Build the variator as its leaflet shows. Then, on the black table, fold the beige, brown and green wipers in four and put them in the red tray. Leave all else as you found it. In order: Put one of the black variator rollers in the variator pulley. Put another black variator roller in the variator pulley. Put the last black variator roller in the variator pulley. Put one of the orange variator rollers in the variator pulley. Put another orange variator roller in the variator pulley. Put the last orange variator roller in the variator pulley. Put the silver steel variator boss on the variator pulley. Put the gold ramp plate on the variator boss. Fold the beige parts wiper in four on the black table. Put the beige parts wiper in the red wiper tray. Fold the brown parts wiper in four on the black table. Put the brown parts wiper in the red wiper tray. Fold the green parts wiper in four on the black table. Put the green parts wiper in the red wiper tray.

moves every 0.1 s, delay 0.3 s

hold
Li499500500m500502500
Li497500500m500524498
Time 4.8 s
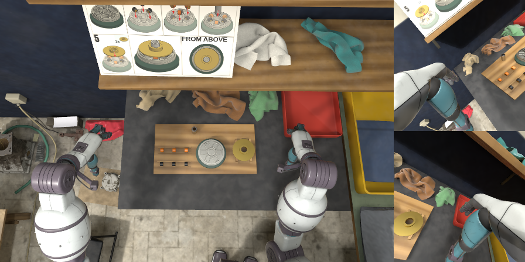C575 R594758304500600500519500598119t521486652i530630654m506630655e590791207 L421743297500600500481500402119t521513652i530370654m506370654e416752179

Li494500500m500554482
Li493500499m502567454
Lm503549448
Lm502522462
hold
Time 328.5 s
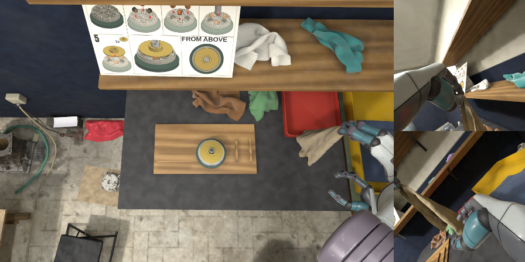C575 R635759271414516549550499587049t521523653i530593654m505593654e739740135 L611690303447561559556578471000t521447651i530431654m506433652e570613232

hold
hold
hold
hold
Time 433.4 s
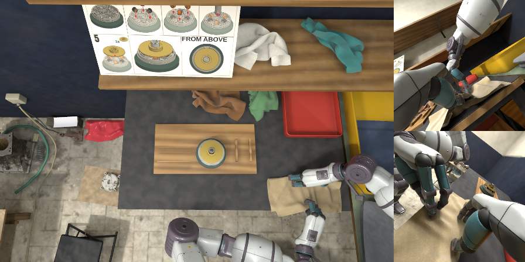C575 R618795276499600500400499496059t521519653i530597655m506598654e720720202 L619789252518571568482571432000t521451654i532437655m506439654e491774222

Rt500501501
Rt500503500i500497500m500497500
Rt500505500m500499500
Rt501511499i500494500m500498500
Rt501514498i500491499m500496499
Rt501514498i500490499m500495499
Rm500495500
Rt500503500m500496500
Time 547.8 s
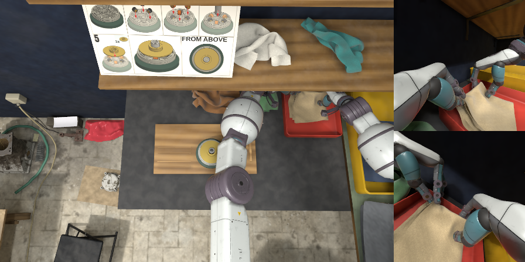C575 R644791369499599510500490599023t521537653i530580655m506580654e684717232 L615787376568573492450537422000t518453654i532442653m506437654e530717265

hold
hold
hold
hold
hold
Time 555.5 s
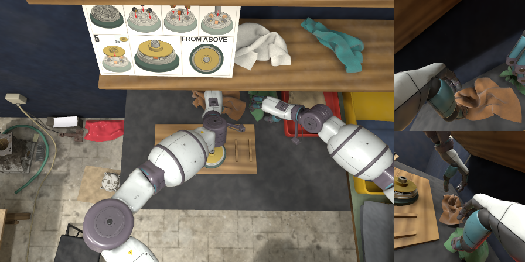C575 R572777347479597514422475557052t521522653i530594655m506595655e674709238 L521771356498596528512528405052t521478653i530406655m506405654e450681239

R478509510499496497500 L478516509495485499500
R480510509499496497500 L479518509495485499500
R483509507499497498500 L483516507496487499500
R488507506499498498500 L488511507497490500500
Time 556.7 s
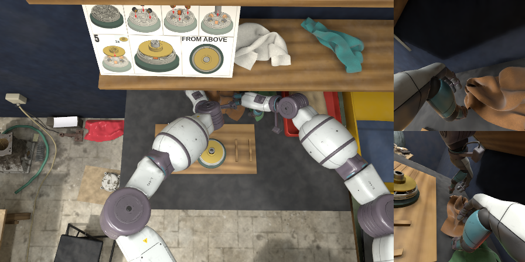C575 R556785353485599508415483549052t521522653i530594655m506595655e645716244 L504783362493599512550514414052t521478653i530406655m506405654e459686246

R502509502506504510500t500502500i500499500m500499500 L500512501495494497500i500505500m500505500e510502507
R502511502508505513500t500504500i500497500m500498500 L500514501494494497500t500499500i500501500m501500500
R502515501508505514500t500499500i500501500 L500514501495495498500t500496499i500503499m500501499
R501515501508504513500t500499500 L499514501t500499500i500501500m500501500
R499511501506503509500i500501500 L499513500499498499500t500498500i500502500
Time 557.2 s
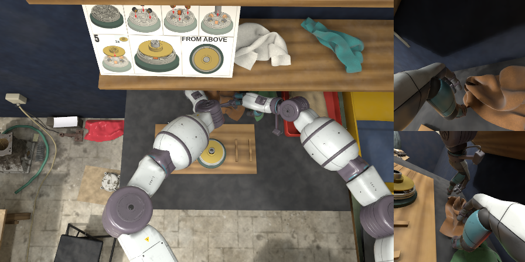C575 R556787354476596515419472551047t521525653i530592654m506593655e652723241 L504787362496600507555508417042t521473653i530411655m506410654e462687249

R497507502504501505500 L499512500t501496500i500503500m500502500
R494501504 L500508501t500501500i500500501m500501500
R493502503 L500508500499500500500i500499500
R492501505
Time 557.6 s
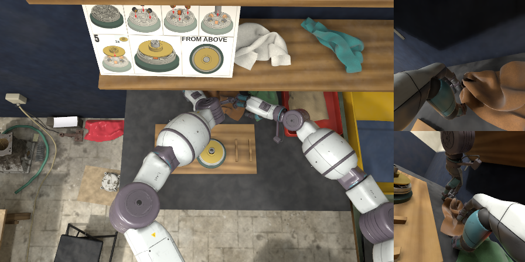C575 R556791355464590524426457551047t521525653i530592654m506592655e655733237 L504792362497600503558504419039t521471653i530412654m506411654e464689250

R492501506 L499502500
R491501505
R493501504 L499501500
R495501503t500499500
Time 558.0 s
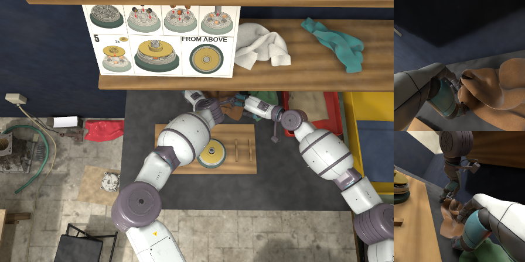C575 R554791356463589525427455551047t522525653i530592655m506592655e651735237 L504794362498600502559503419039t521472653i530412655m506411654e465691250

R497501502
hold
hold
Rt500500501
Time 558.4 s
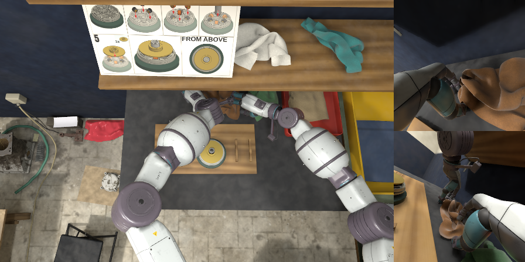C575 R551791358462589525427455551047t521524653i530592655m506592655e647735238 L504795362498600502559503419040t521472653i530412654m506411654e465691250

Rt500502500i500498500m500497500 Lt500498500i500502500m500502500
R501502499502498500500t500505500i500495500m500495500 Li500501500m500501500
R503502497504495500500t500502500i500499500m500499500 Lt500501500i500499500m500500501
R504501494506491500500t500510499i500495499m500497499 Lt500498500i500502500m500502500
R504500493507489500500t501516497i500490498m500495498 Lt500496500i500504500m500505500
R502500493507488499500t502520495i500487497m500493498e497505497 Lt500496500m500506500
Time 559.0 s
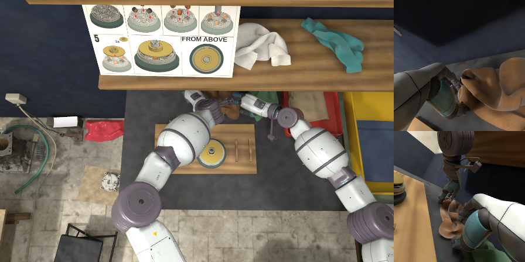C575 R551791358463589526426455550044t521525653i530590655m506589655e646735238 L504795362498600502559503419037t521471653i530413654m506413654e465691250

R501500493506489497500t501515496i500490498m500493499e496499500 Lt500496500i500504500m500505500
R499499494505489494500t499490503i500505502m500501502e494492504 Lt500497500i500504500m500504500
R498501494504490491500m500503502 L500501500t500497500i500504500m500505500
R497502494503490490500 Lt500497500i500505500
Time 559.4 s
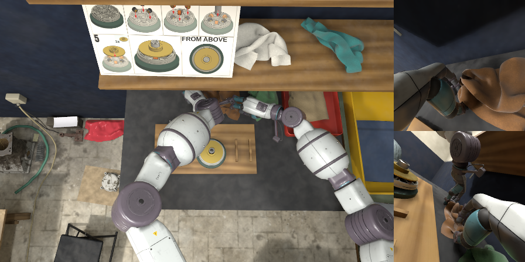C575 R552792355460587528420452535020t522541651i530580653m506584653e647739236 L504795362498600502559503419031t521468653i530416654m506417655e465691250

R497503495503491490500 Lt500496500i500505500m500505500
R497501497501494492500t500498500 Lt500496500i500504500
Lt500496500
Rt500498500 Lt500498500i500502500
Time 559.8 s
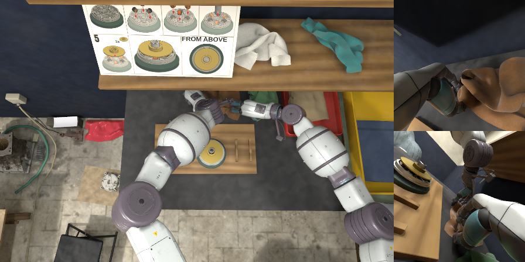C575 R552792353465589529411459520031t521533653i530584655m506585655e644735237 L504795362498600502559503419022t522465653i530421654m506422655e465691250

R501501500500500500500 Lt500491498i500506499m500504499
Lt501486496i500510497m500506498
Lt501490497i500507498
R500500500t501498500
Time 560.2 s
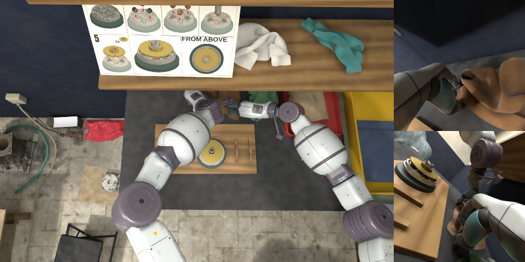C575 R551792352470591528407465514033t521532653i530585655m506585655e642733239 L504795362498600502559503419014t522460653i530425655m506425655e465691250

Lt500500501i500501500m500501500
R500500500500500499500t501498500 Lt500501501m500500501
R499501501500500497500 L501500500t500502501i500500501
R498501501500500495500 L501501499t500499500i500501500m500501500
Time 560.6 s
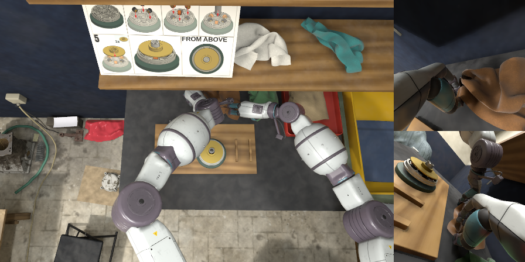C575 R551792352470591528407465514033t521532653i530585655m506585655e642733239 L504795362498600502559503419000t522451651i530431653m506431653e465691250

R497502501499501492500 L501501499t500500501i500501500m500501500
R497503501499501490500t500498501 L501501499t500497499i500503499m500502499
R497503501499501489500 L501500499t500495498i500504499m500503499
R497503501499500489500 L501500498t501490497i500507498m500504499
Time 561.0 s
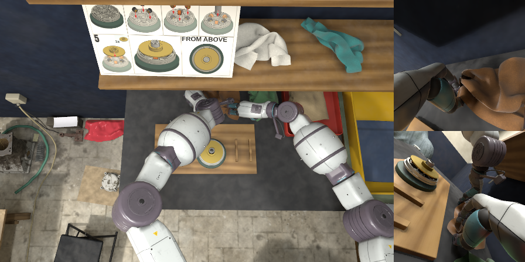C575 R551793352474592528406469514033t522531653i530585655m506585655e642731239 L504795361498600502559503419001t522453652i530432653m506431654e465691250

R497503502499500489500 L501500498t502485494i500510496m500505498
R497503502499500490500t499496500 L502501499t502485494i499510496
R498503501499501491500 Lt502484494i499511496m500504498
R499503501500501494500 L501501500
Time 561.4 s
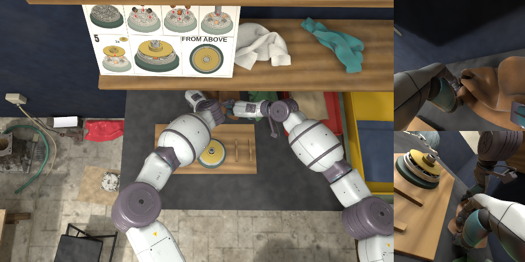C575 R550794352488596527403484516032t522532653i530585655m506585655e638725242 L504795361498600502559503419000t522451652i530433653m506434653e465691250

R499502501500500496500
Rt500502500i500498500m500498500
R499501501t500503500
R498501501t501508499i500495499m500497499
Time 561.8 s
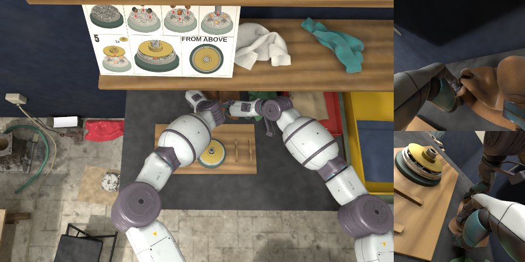C575 R550794353499597526402495517034t521530653i530585655m506585655e632721243 L505795361498600502559503419000t521451651i529433654m505435652e465691250

R497501501t501515496i500490497m500495498
R497501500t502521494i500486496m500493497
R497500500t501515496i500490498
R497499500t500502500i500499500m500498500
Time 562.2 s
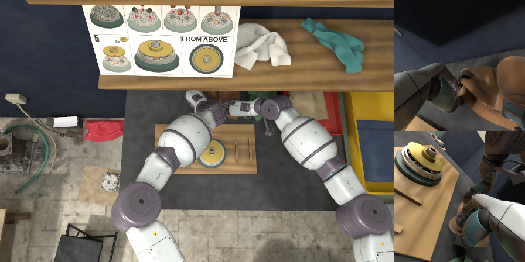C575 R550795353500597526401496516028t522534653i530581654m506582654e630720243 L505795361498600502559503419000t521451651i529433654m505435652e465691250

R497499500t499493503i500504502
R498500500t499494503i500503502
R498500501i500501501m500499501
R498500501t500501500i500498500m500498501
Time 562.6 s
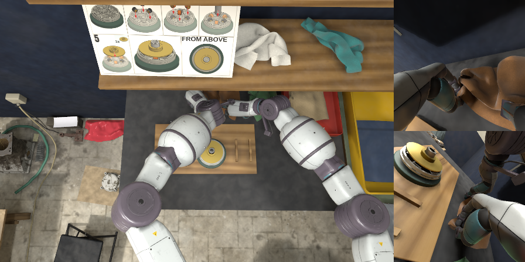C575 R548794353500597526401496516007t523547650i530573652m506577653e629720243 L505795361498600502559503419000t521451651i529433654m505435652e465691250

R498500500t500503499i500497499m500497500
R498500500
R498500500t500502500
R498500501
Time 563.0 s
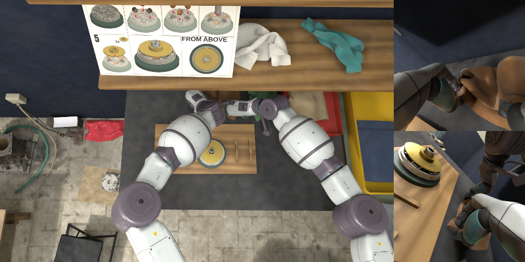C575 R547794353500597526401496516010t522545651i530573653m506576654e628720243 L505795361498600502559503419000t521451651i529433654m505435652e465691250

R498500500
R498500500t500501500i500499500m500499500
hold
Rt500501500m500499500
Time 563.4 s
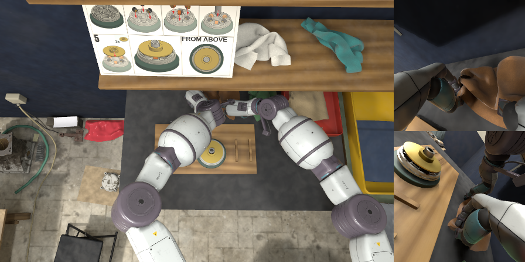C575 R547794354500597526401496516006t522547651i530571653m506574653e627720243 L505795361498600502559503419000t521451651i529433654m505435652e465691250

Rt500501500i500499500m500499500
Rt500501500m500499500
Rt500501500i500499500m500499500
Rt500501500i500499500m500499500
Rt500501500m500499500
Rt500501500i500499500m500499500
Rt500501500i500499500m500499500
Rm500499500
Rt500502500i500499500m500499500
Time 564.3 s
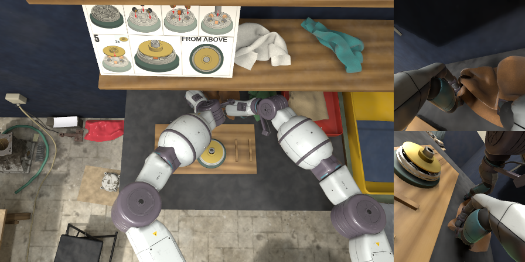C575 R546794353500597526401496516001t522549651i530569653m506572653e626720243 L505795361498600502559503419000t521451651i529433654m505435652e465691250

R501498500500500501500i500498500m500499500 L500498500501500500500
R502496499500501502500m500499500 L500495499502501501500
R505492499501501503500t500502499m500498500 L500490498503503502500
R507489497501501505500t500503499i500497499e526498501 L500487497504504502500
R509486496501502506500 L500484495504505502500
R510486495501503507500t500503499m500499500 L499484494504506503500
